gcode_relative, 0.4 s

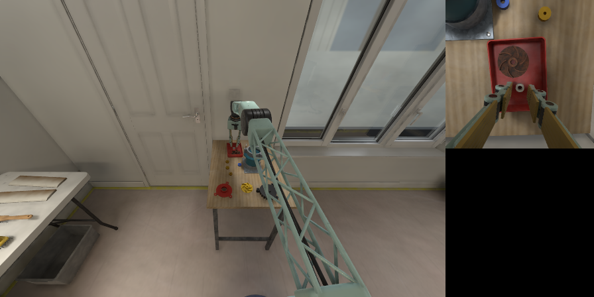R 1124 111 61, -1 0 -100, 17 99 0, 36. Base. Camera 67 210 830, 79 0 -61, 0 -100 0

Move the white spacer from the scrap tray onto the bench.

G91 G1 X0.5 Y-0.4 Z-0.3
